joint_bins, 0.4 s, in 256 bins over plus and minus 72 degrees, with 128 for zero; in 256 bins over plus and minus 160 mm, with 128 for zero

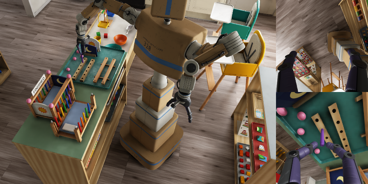R joints 47 92 -90 76 -38 13 -10, 219 -673 133, 17 0 -98, 0 100 0, 19, tips 0 -19 145, 0 17 146. L joints -18 147 15 120 -48 37 -118, 324 372 416, 0 0 -100, 0 -100 0, 126, tips 0 75 146, 0 -74 147. Torso joints 657. Base. Camera 1036 700 1439, -49 -43 -76, -69 72 4

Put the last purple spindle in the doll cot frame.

126 125 126 125 132 129 129 23 128 131 130 128 127 130 128 128 128 128 128 128 128 255 128 128 128 128 128 128 128 128 128 128
